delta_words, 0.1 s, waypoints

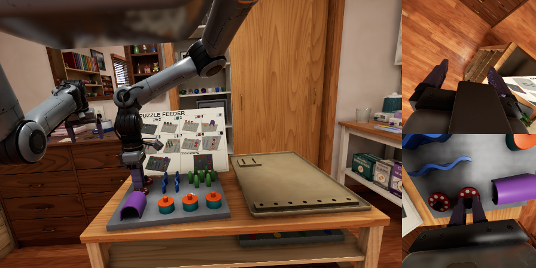R -236 301 610, 0 100 0, 6 0 -100, 19. L -498 167 803, -11 96 28, 93 -1 38, 94. Base. Camera 361, -2 23 97, 100 8 0

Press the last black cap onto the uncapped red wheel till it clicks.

R down 1 close 8 L up 1 B500500500
